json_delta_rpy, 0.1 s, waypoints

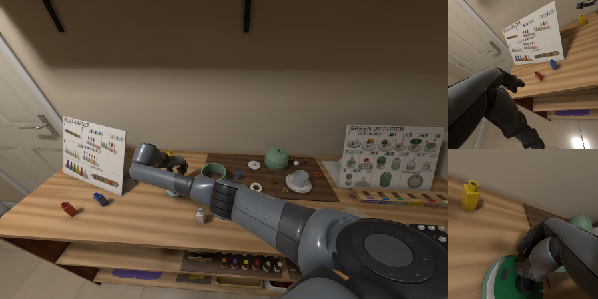R 688 -53 61, -1 0 -100, 40 -92 0, 19, tips 16 29 124, 25 65 125, 6 64 125, -13 41 62. L 427 428 292, -1 1 -100, -100 0 1, 96, tips 17 13 122, 29 -106 123, 6 -107 125, -18 -107 121. Base. Head -25 38. Camera 128 -36 611, 71 -34 -62, -43 -90 0

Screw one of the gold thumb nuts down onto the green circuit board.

{"right": {"position": {"x": 0.8, "y": 0.8, "z": 10.0}, "rotation": {"roll": 0.5, "pitch": -0.1, "yaw": 30.5}, "thumb": {"thumb_x": 0.1, "thumb_y": 0.4, "thumb_z": 0.0}, "index": {"index_x": 0.0, "index_y": -0.2, "index_z": -0.2}, "middle": {"middle_x": 0.0, "middle_y": 0.1, "middle_z": 0.0}, "ring": {"ring_x": -0.1, "ring_y": -0.8, "ring_z": 3.8}}, "left": {"position": {"x": -0.2, "y": -0.3, "z": -0.4}, "rotation": {"roll": -0.6, "pitch": -0.3, "yaw": 0.0}}, "base": {"forward": 0.0, "left": -0.1, "turn_left": 0.0}, "head": {"pan": 0.1, "tilt": 0.0}}
